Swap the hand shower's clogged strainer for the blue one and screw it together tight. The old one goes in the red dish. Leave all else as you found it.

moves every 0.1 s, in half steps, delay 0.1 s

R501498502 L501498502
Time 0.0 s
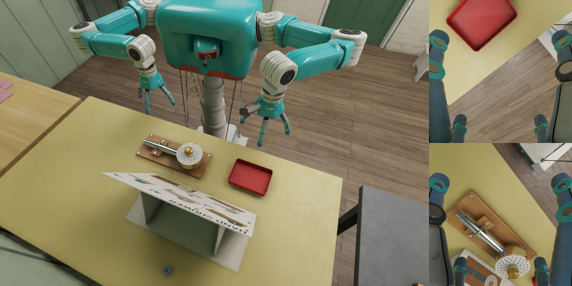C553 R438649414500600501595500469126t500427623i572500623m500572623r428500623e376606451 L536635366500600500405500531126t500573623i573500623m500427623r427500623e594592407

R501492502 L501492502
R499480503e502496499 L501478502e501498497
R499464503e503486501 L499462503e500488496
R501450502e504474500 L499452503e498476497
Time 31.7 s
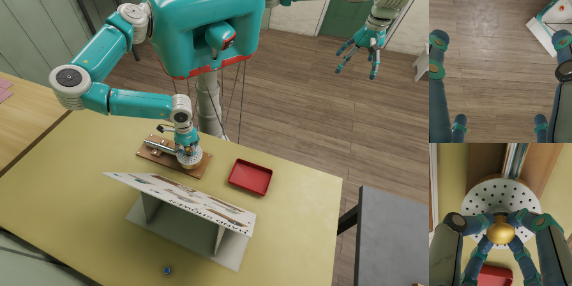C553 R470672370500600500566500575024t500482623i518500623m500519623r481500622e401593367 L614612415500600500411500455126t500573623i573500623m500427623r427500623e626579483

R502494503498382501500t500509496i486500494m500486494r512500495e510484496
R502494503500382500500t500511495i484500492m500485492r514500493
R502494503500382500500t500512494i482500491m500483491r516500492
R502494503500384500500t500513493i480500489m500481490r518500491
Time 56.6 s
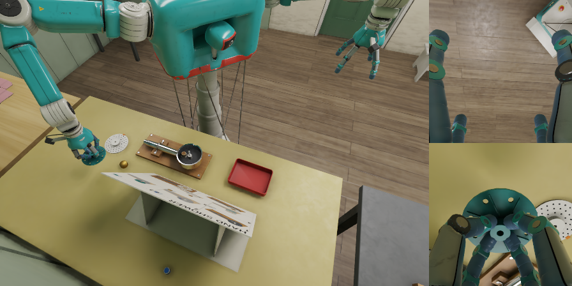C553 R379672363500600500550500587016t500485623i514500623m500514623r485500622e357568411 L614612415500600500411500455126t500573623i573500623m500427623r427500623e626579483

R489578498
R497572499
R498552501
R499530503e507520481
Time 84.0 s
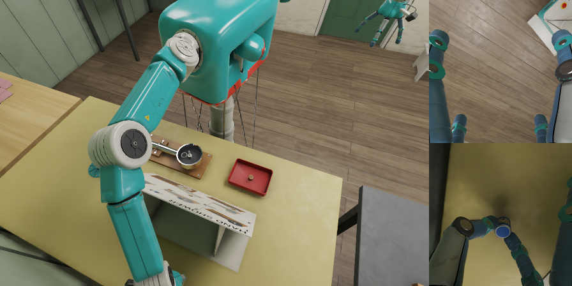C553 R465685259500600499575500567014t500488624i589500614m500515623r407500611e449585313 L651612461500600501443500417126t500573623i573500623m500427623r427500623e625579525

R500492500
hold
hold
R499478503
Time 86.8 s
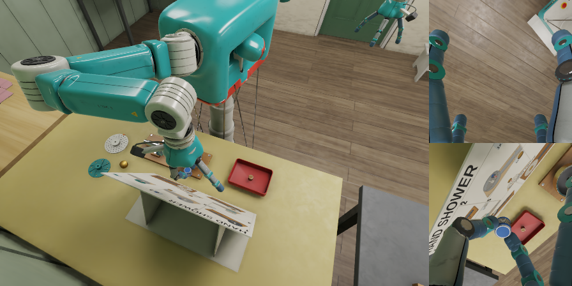C553 R480615317500600499554501584014t500488624i589500614m500515623r407500611e412568340 L651612461500600501443501418126t500573623i573500623m500427623r427500623e625579524

hold
R500498500502500499500
hold
hold
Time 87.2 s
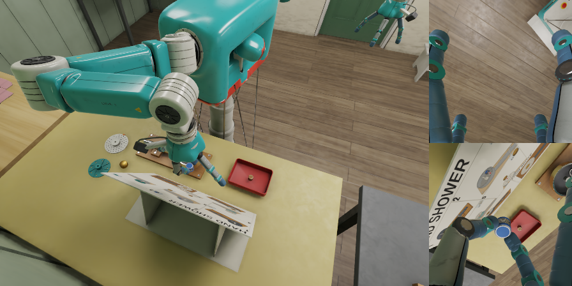C553 R481615318500600500553500585014t500488624i589500614m500515623r407500611e412568340 L651612461500600501443501418126t500573623i573500623m500427623r427500623e625579524

hold
R500498500
R502498499 L499498498 B499501498
R506498498500498500500 L500498496 B498501496
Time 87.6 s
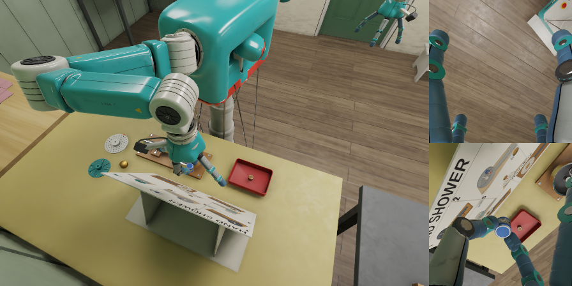C553 R481615318500600500553500585014t500488624i589500614m500515623r407500611e412568340 L651612460500600501443500418126t500573623i573500623m500427623r427500623e625579524

R508496497 L498496494500502500500 B498501495
R508496497 L497496495 B497500493
R513498494500498500500 L497496495 B496500491
R517498494 L497496495499502498500 B495500490
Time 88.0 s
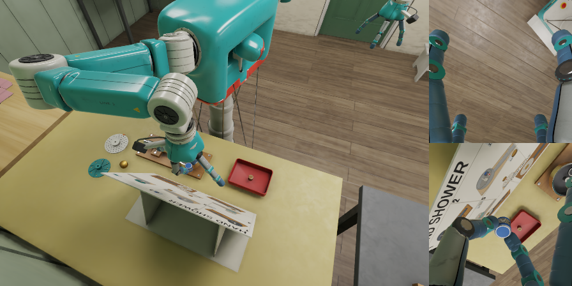C553 R480615318500600500554500584014t500488624i589500614m500515623r407500611e411567341 L650612457500600501441500419126t500573623i573500623m500427623r427500623e626579521

R522496491500496500500 L497496492 B495499488
R526496488 L497496492 B494499487
R530498488499496498500 L497498492 B493498485
R532498487499494498500 L496498493500502500500 B493498484
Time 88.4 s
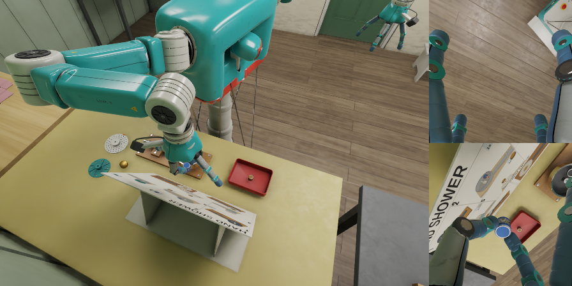C553 R479615318500600500555500584014t500488624i589500614m500515623r407500611e410565342 L648612451500600500437501422126t500573623i573500623m500427623r427500623e627579517

R535496488500494500500 L496496493 B492497481
R538496485500494500500 L496498490500502500500 B492497480
R541498483499494498500 L496498490 B491496478
R545498481499492498500 L496498490500502500500 B491495476
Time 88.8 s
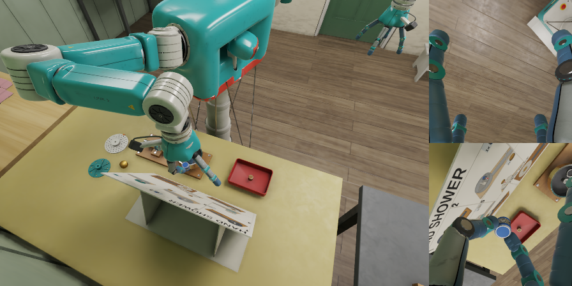C553 R479615318500600500555500584014t500488624i589500614m500515623r407500611e409563343 L645613444500600500432501426126t500573623i573500623m500427623r427500623e628579511

R543496482498492501500 L495496492 B490495473
R545496481498494501500 L494496487500502500500 B490494471
R545496481500494500500 L495498489500502500500 B490494467
R547496480499492498500 L494498487500502500500 B489493466
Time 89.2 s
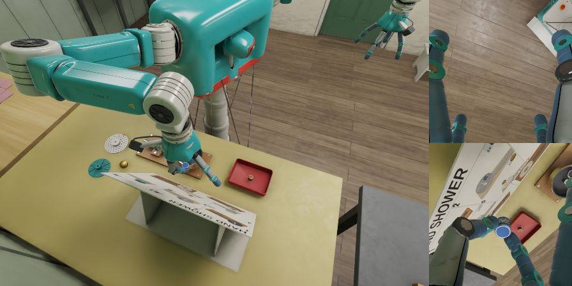C553 R478615318500600500555500584014t500488624i589500614m500515623r407500611e410561344 L641612437500600501427501431126t500573623i573500623m500427623r427500623e628579504

R549498481499492498500 L495496489500502500500 B489492464
R546496483500494500500e549488476 L492496491500502500500 B490492460
R547496480500492500500 L493498488500504500500 B490491459
R550496478499492498500 L495498489 B491490458
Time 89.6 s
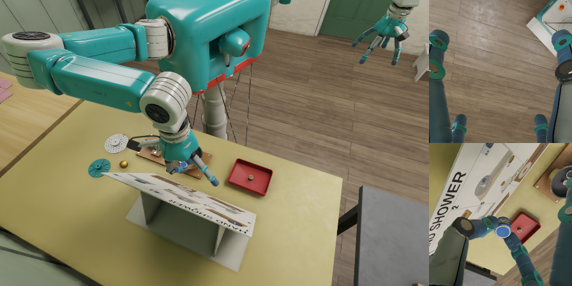C553 R477615318500600500555500584014t500488624i590500614m500515623r407500611e410559348 L634612429500600501422501438126t500573623i573500623m500427623r427500623e627580497

R552498481499492498500 L496496493 B492490457
R554498480500492500500 B492489459
R557498481500490500500 L498498501 B492488460
R558496483500490500500 L497498502 B492488460
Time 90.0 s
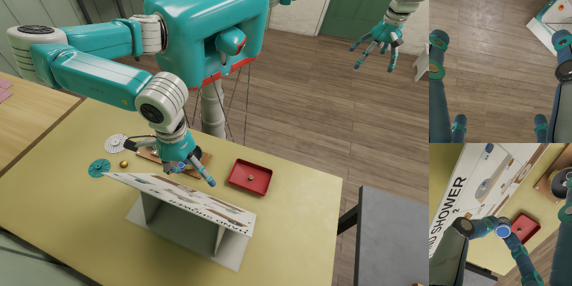C553 R476615318500600500555500583014t500488624i590500614m500515623r407500611e411559352 L629612422500600501417501444126t500573623i573500623m500427623r427500623e627580490

R553496483499492498500 B492487460
R550496482499492498500 L497496502 B493486461
R549496483498492501500 L497496502 B493485461
R550498482498492501500e554496485 L497498502500498500500 B493484465
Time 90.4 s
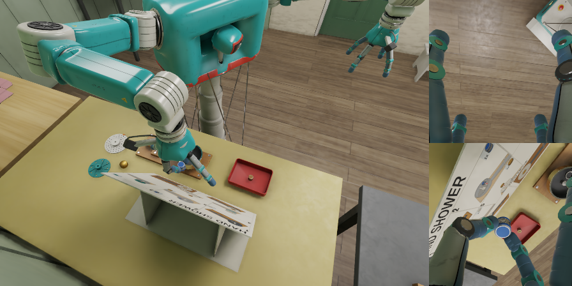C553 R477615318500600500555500583014t500488624i590500614m500515623r407500611e414559356 L623612417500600501414501449126t500573623i573500623m500427623r427500623e626580485

R548498486500492500500 L500498507 B494484464
R544496487499492498500 L498496508 B495483467
R542498488499492498500 L498498508 B495482470
R542496488500492500500 L501498509500498500500 B495482473
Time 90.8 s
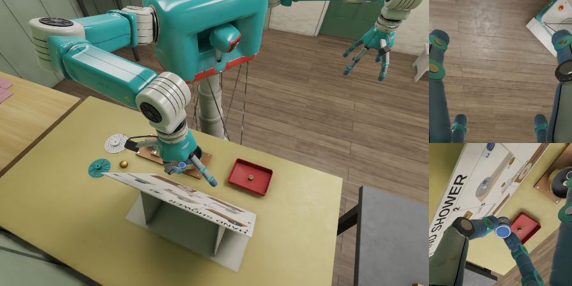C553 R477615318500600500555500583014t500488624i590500614m500515623r407500611e417560360 L619612413500600501411501454126t500573623i573500623m500427623r427500623e626579481

R540496492500492500500 L502498511 B496481473
R532496494 L499496510500498500500 B497480476
R528498492500496500500 L499496510500496500500 B497480481
R529498493498494501500 L504496514 B498479484
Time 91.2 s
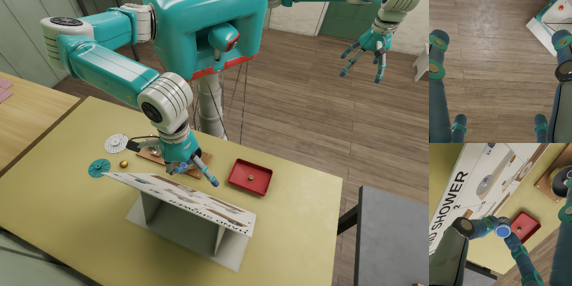C553 R478615318500600500555500584014t500488624i590500614m500515623r407500611e420561363 L616612411500600501411501455126t500573623i573500623m500427623r427500623e627579479

R525496498497494499500 L503498517500498500500 B499479485
R519496497499496498500 L501498513500498500500 B499478492
R519498497500496500500 L505496516500496500500
R517496501 L506496517
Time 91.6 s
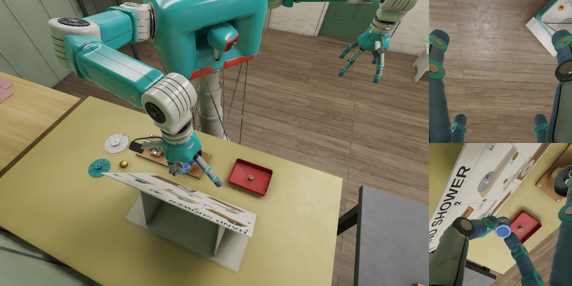C553 R480615318500600499554500584014t500488624i590500614m500515623r407500611e423562364 L616612411500600501410501455126t500573623i573500623m500427623r427500623e628579479

R513498501500498500500 L503498512500498500500
R508498502500498500500 L502498511
R507498503500498500500 L503496508500498500500
R506496501 L502496506
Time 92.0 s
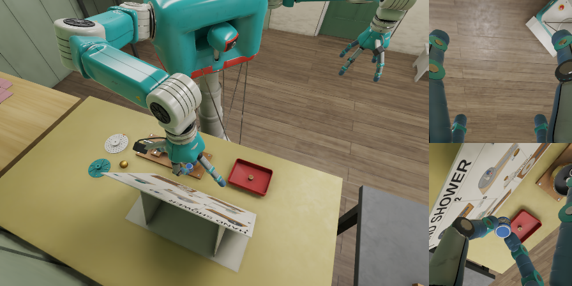C553 R481615318500600500553500585014t500488624i590500614m500515623r407500611e425562364 L617612413500600501411501455126t500573623i573500623m500427623r427500623e628579481

hold
L499498503
hold
R499496503
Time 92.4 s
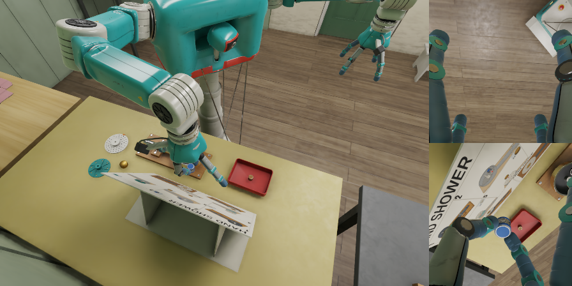C553 R482615318500600500553500585014t500488624i590500614m500515623r407500611e425562364 L617612413500600501411501454126t500573623i573500623m500427623r427500623e628579481

R499498503 B500500500
R494506513
R488518529
R484534550
